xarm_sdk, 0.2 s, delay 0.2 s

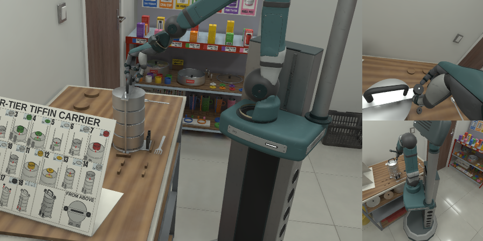R 234 -411 1148, 34 -4 -94, -9 -100 1, 19, tips 15 23 124, 15 71 125, 7 43 73. Base. Camera 1176 459 1620, -74 -51 -45, -59 80 6
arm.set_servo_cartesian([233.9, -410.7, 1148.0, 179.5, -19.8, -4.7])
arm.set_gripper_position(165)
arm.move_thumb(14.7, 23.3, 124.1)
arm.move_index(15.3, 70.8, 125.2)
arm.move_middle(6.6, 43.2, 73.2)
base.move(0.0, 0.0, 0.0)

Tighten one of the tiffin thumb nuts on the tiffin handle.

arm.set_servo_cartesian([237.1, -410.1, 1149.3, 179.7, 6.6, 30.8])
arm.set_gripper_position(159)
arm.move_thumb(15.2, 25.2, 124.1)
arm.move_index(15.3, 68.7, 125.2)
arm.move_middle(6.5, 43.4, 73.6)
